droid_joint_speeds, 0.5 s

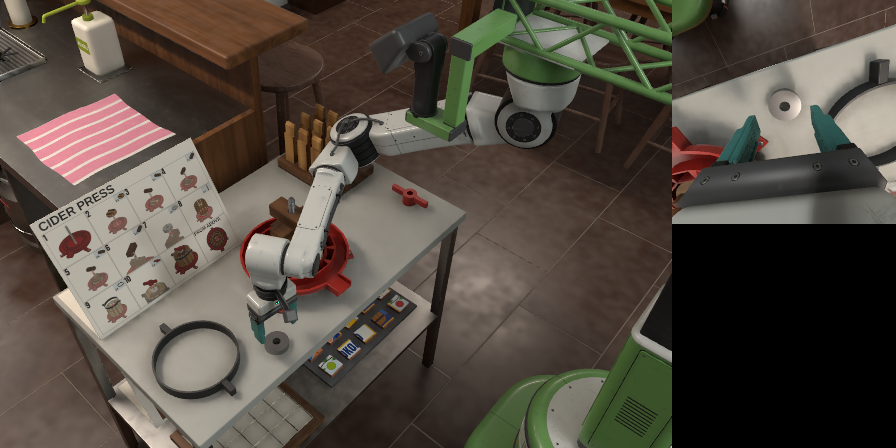R joints -18 68 -101 96 67 -82 125, 582 472 67, 0 0 -100, 12 99 0, 72. Torso joints 438. Base. Camera -80 1005 1172, 49 -54 -69, -74 -67 0

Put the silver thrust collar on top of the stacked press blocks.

[-0.02, -0.01, 0.00, -0.04, 0.00, 0.01, -0.01, 0.24, 0.000, 0.000, 0.000, 0.000]
